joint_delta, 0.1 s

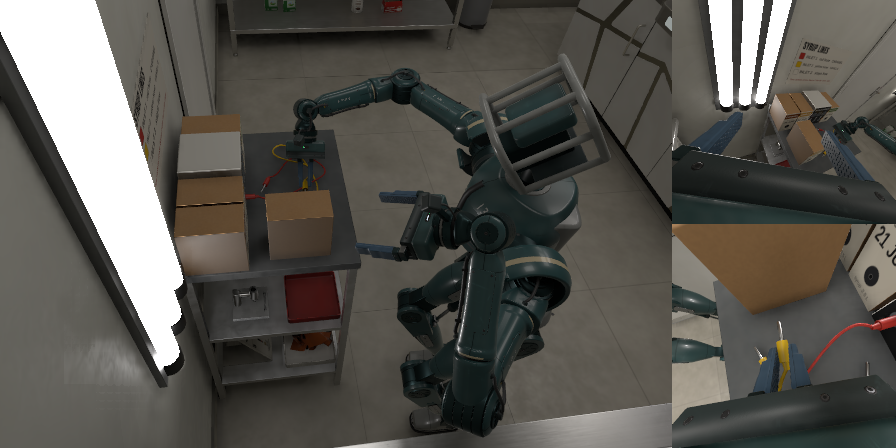R joints 90 51 -95 74 -55 74 -77, 536 -237 83, -4 57 -82, 100 7 1, 14. L joints 97 59 -28 124 -92 95 46, 386 224 471, 84 -37 -40, -36 -93 10, 110. Torso joints 389. Base. Camera 481 812 1178, -3 -63 -77, -100 -2 5

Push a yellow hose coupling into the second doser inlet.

R519514496524481461596486 B500500500
